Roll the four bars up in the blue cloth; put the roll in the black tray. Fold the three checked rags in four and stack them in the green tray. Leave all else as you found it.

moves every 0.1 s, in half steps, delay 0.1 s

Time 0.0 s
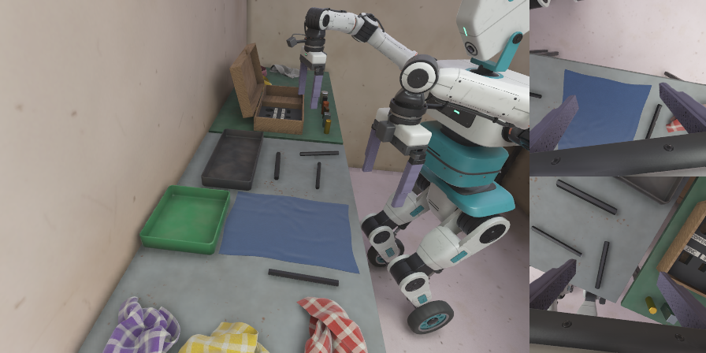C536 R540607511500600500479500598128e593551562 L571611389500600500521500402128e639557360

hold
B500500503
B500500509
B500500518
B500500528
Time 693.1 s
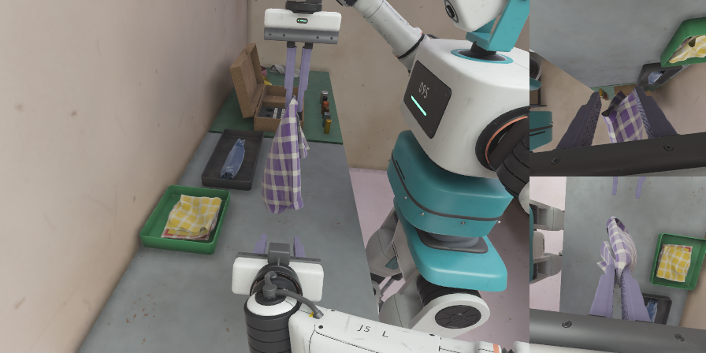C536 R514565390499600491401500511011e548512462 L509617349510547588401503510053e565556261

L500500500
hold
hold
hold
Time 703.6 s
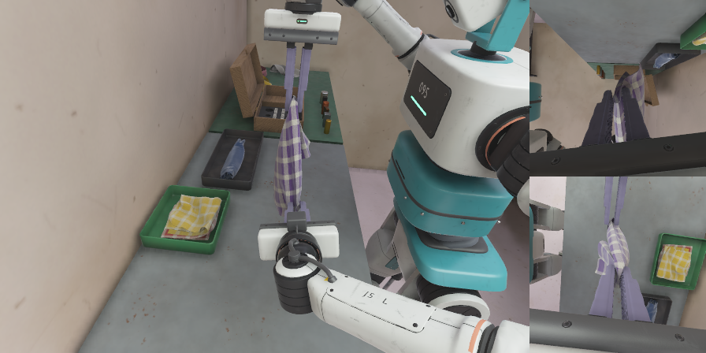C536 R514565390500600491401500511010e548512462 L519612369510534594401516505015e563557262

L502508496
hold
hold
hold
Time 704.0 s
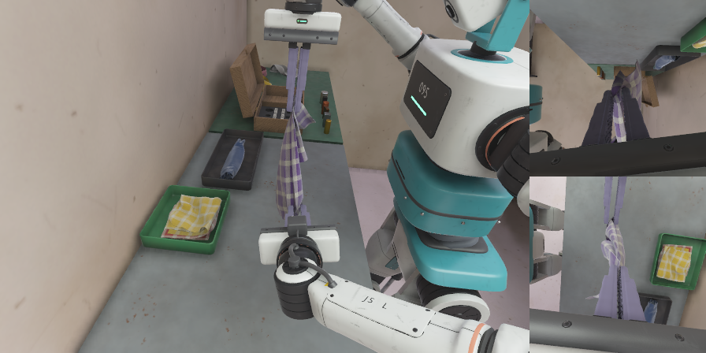C536 R514565390499600491401500511003e548512462 L519613368510534593402517505015e563557261

hold
hold
hold
hold
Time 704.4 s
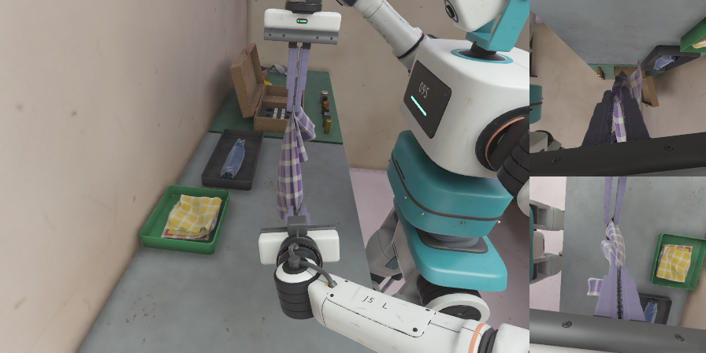C536 R514565390499600491401500511003e548512462 L519613368510534593402517505015e563557261

hold
hold
hold
hold
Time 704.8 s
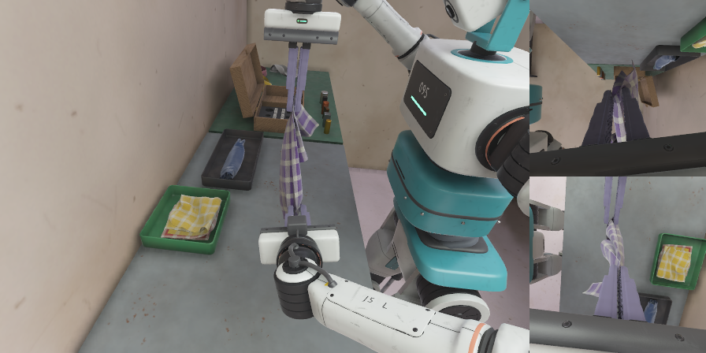C536 R514565390499600491401500511003e548512462 L519613368510534593402517505015e563557261

hold
hold
hold
hold
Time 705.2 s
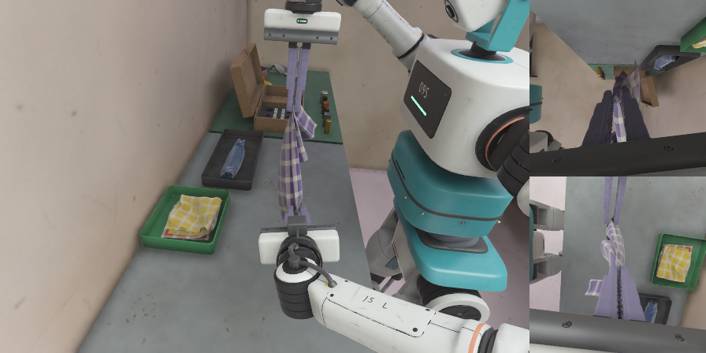C536 R514565390499600491401500511003e548512462 L519613368510534593402517505015e563557261

hold
hold
hold
hold
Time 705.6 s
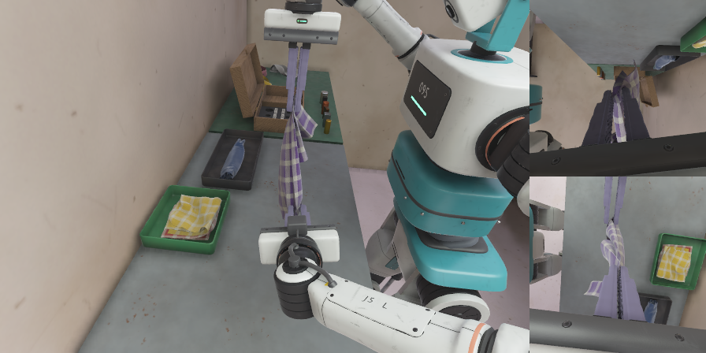C536 R514565390499600491401500511003e548512462 L519613368510534593402517505015e563557261

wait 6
L498496504500500500503
L497490506500500500505
L497482510
L497478512500500500504
L497476512
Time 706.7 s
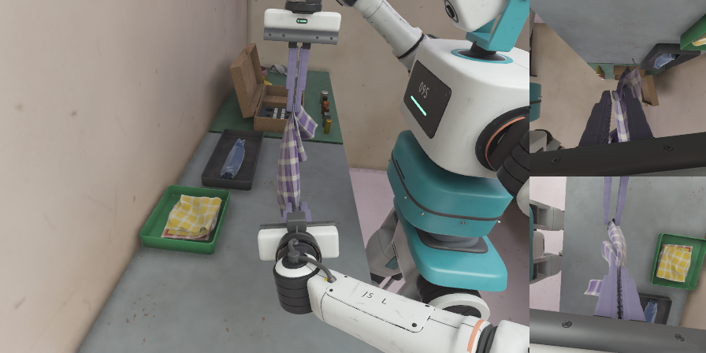C536 R514565390499600491401500511003e548512462 L518611370510534593402517505020e563557262

L497476512500500500509
L497476512
L497478510500500500509
L497484508
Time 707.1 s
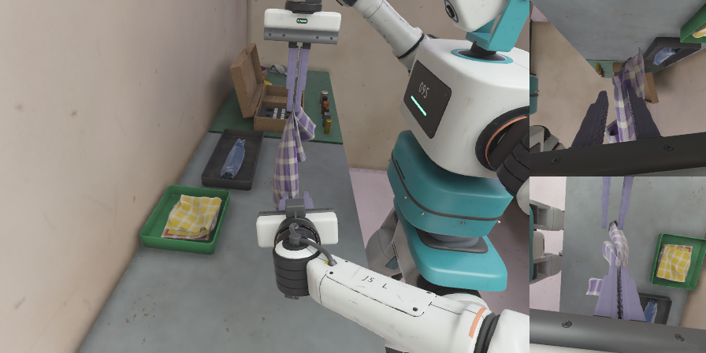C536 R514565390499600491401500511003e548512462 L518606372510534593401516505031e562556262

L497488506
hold
hold
hold
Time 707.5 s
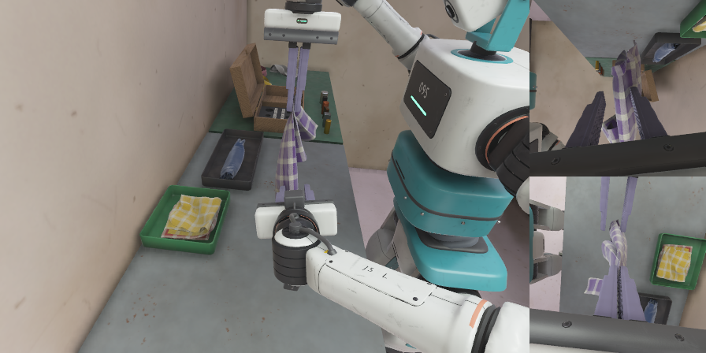C536 R514565390499600491401500511003e548512462 L517604373510534593401516505040e562555262

L500500500
hold
hold
hold
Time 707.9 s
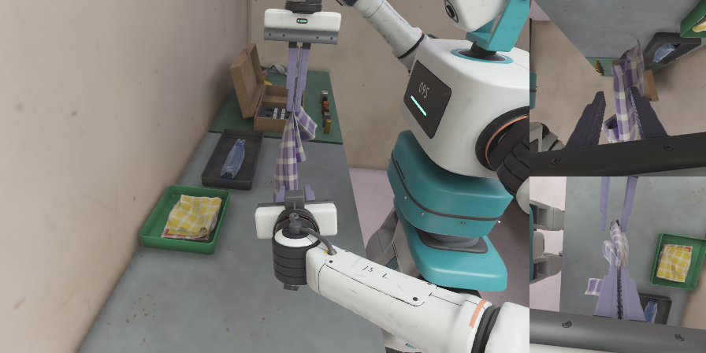C536 R514565390499600491401500511003e548512462 L517603373510534593401516505040e562555262

hold
hold
hold
hold
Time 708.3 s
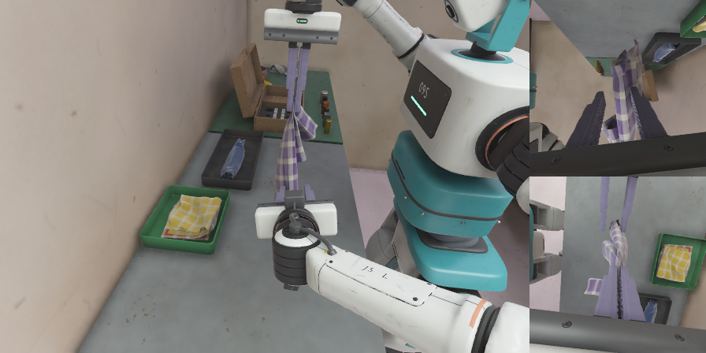C536 R514565390499600491401500511003e548512462 L517603373510534593401516505040e562555262

hold
hold
hold
hold
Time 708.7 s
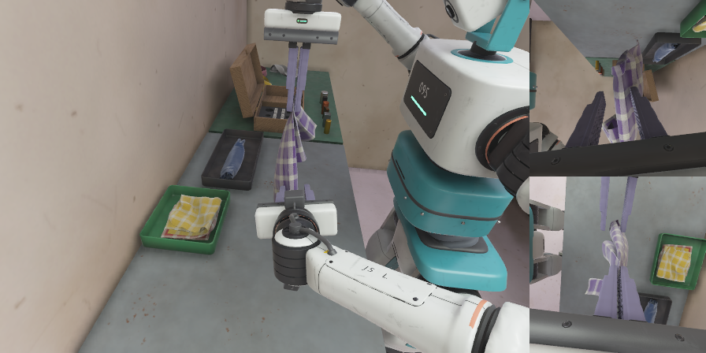C536 R514565390499600491401500511003e548512462 L517604373510534593401516505040e562555262

hold
hold
hold
hold
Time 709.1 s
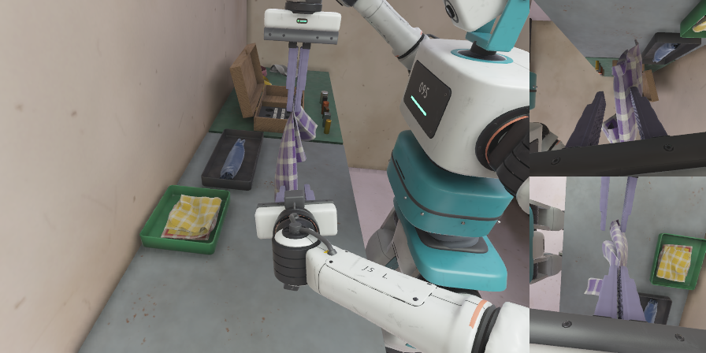C536 R514565390499600491401500511003e548512462 L517604373510534593401516505040e562555262

hold
hold
L500504500500500502500
L498510500500502504497
L498516500501502506500
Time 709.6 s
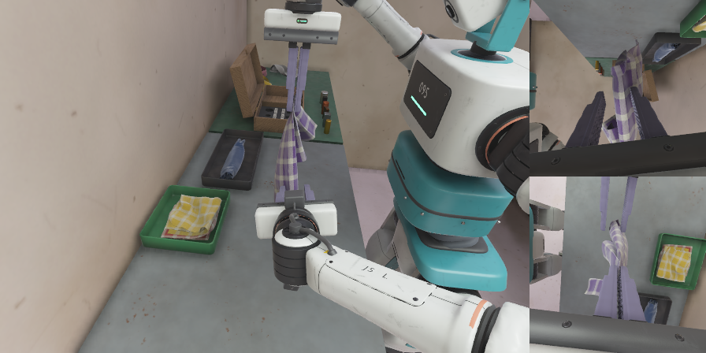C536 R514565390499600491401500511003e548512462 L517604373510534593401516505040e562555262

L498518502501502508496
L498516502501502506500
L498512500500502504500
L500508500500502502500
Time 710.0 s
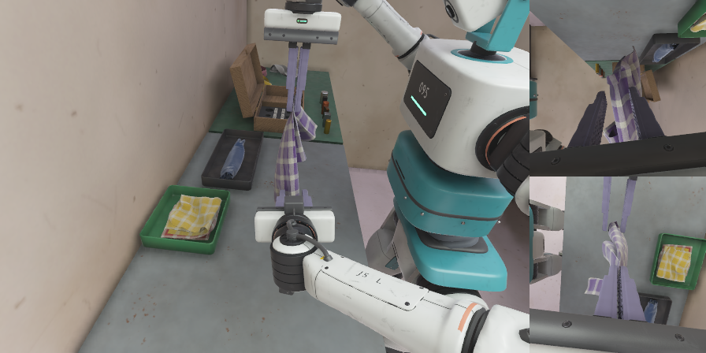C536 R514565390499600491401500511003e548512462 L517607374510534593401511507036e561556263

hold
hold
L500500500500500500494
hold
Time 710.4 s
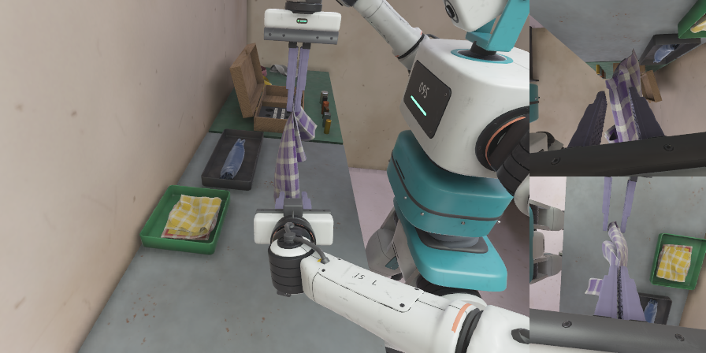C536 R514565390499600491401500511003e548512462 L517608374511534593401510508036e560556263

hold
hold
L500500500500500500494
hold
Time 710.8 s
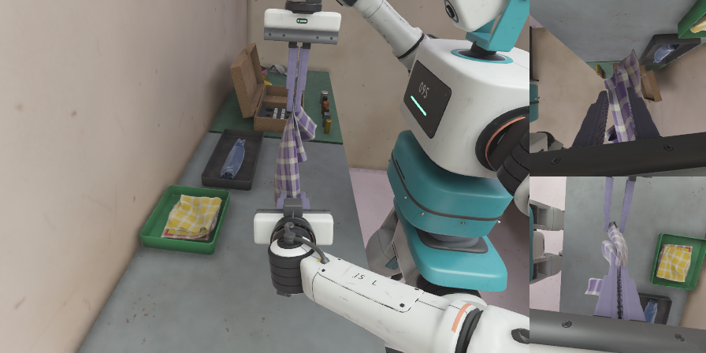C536 R514565390499600491401500511003e548512462 L517608374511534593401510508030e560556263

hold
hold
L500500502500500500491
hold
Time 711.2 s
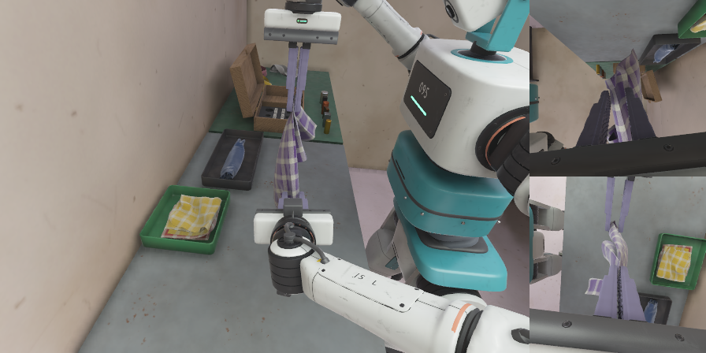C536 R514565390499600491401500511003e548512462 L517608374511534593401510508024e560556263

L500500500500500500503
hold
L500500500500500500496
L500500500500500500494
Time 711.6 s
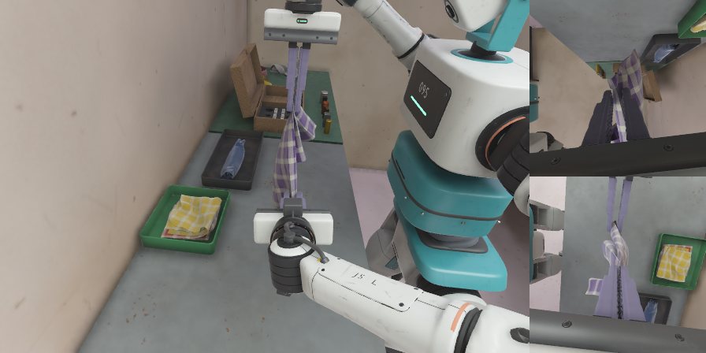C536 R514565390499600491401500511003e548512462 L517608374511534593401510508018e560556263

hold
L500500500500500500492
hold
hold
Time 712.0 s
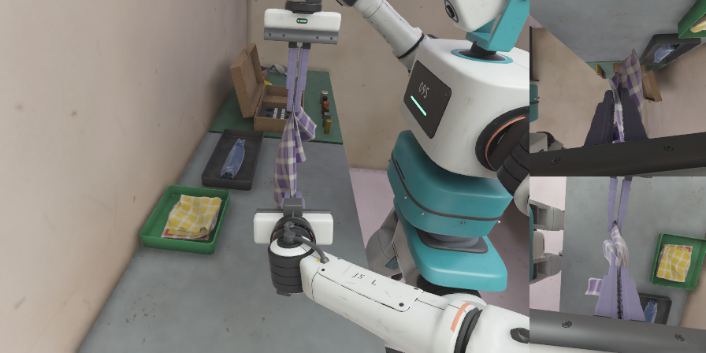C536 R514565390499600491401500511003e548512462 L517608374511534593401510508012e560556263

L500500500500500500494
L500500500500500500495
hold
hold
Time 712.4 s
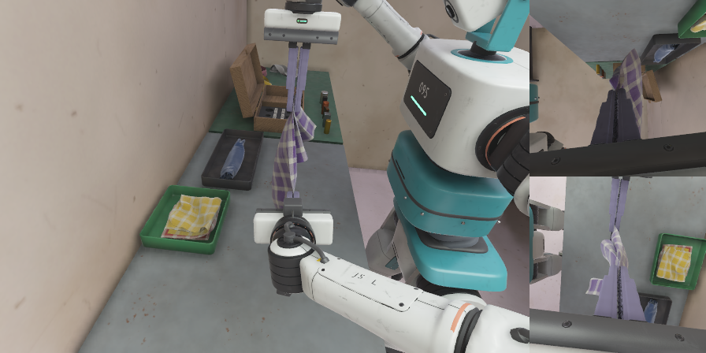C536 R514565390499600491401500511003e548512462 L517608374511534593401510508003e560556263

hold
hold
hold
hold
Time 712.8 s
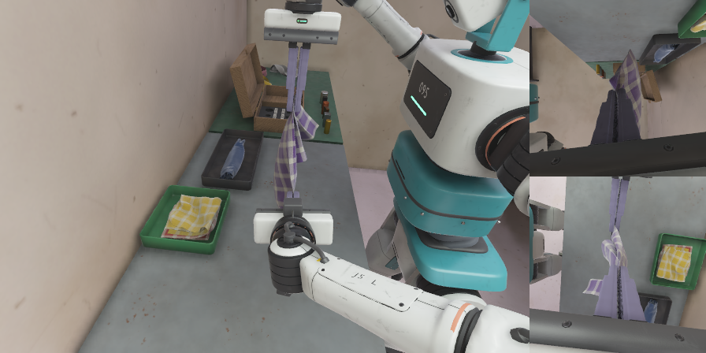C536 R514565390499600491401500511003e548512462 L517608374511534593401510508003e560556263

hold
hold
hold
hold
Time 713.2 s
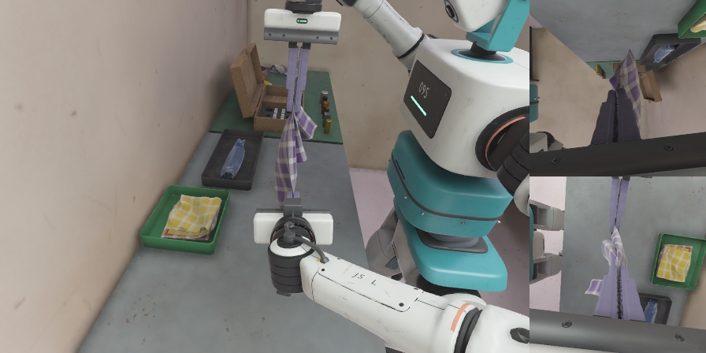C536 R514565390499600491401500511003e548512462 L517608374511534593401510508003e560556263

hold
hold
hold
hold
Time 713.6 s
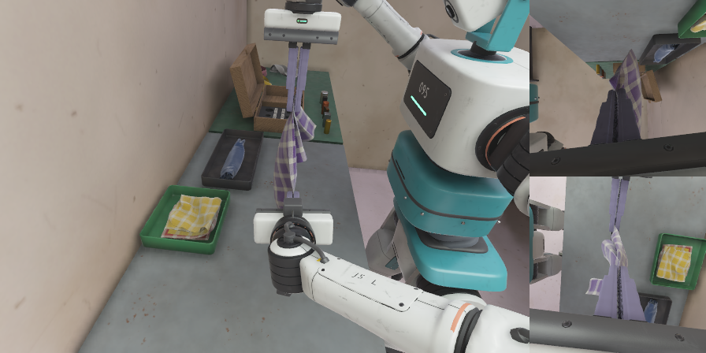C536 R514565390499600491401500511003e548512462 L517608374511534593401510508003e560556263

hold
hold
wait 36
R500502500 L500500498498500502500
L500502496
